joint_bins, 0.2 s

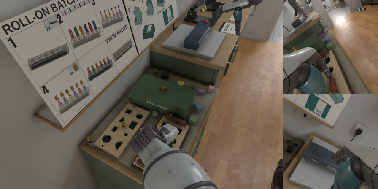R joints 93 74 -94 121 45 -56 63, 631 -346 283, 4 0 -100, 100 -2 4, 119, tips 21 -14 152, 30 130 154, 6 130 155. L joints 39 61 -48 97 98 -54 -69, 546 312 54, 1 -5 -100, -17 98 -5, 27, tips 22 -26 152, 22 -91 154, 9 -56 78. Torso joints 535. Camera 357 695 783, 45 -55 -70, -79 -62 -2

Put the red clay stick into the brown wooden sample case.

128 128 128 128 128 128 128 255 128 128 128 128 128 128 128 128 128 128 129 128 129 128 128 129 73 128 130 128 128 129 128 128 128 128 128
